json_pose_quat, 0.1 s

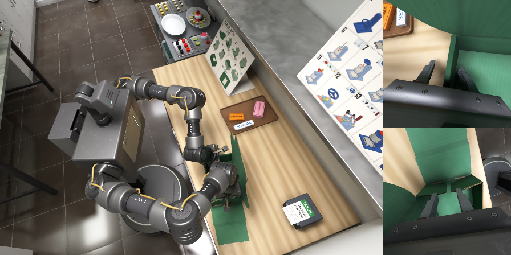R 550 -223 88, 2 -1 -100, -99 -13 -2, 44. L 533 5 37, 43 33 -84, 10 -94 -31, 57. Base. Camera 488 -530 1183, -9 53 -84, 100 2 -9
{"right": {"position": [0.550, -0.223, 0.088], "rotation": [0.005, -0.753, 0.658, -0.010], "gripper": 0.044}, "left": {"position": [0.533, 0.005, 0.037], "rotation": [0.167, -0.960, -0.013, -0.224], "gripper": 0.057}, "base": [0.000, 0.000, 0.000]}

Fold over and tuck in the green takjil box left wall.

{"right": {"position": [0.551, -0.224, 0.078], "rotation": [0.001, -0.754, 0.657, -0.004]}, "left": {"position": [0.535, 0.005, 0.020], "rotation": [0.183, -0.948, -0.017, -0.259]}, "base": [0.000, 0.000, -0.001]}
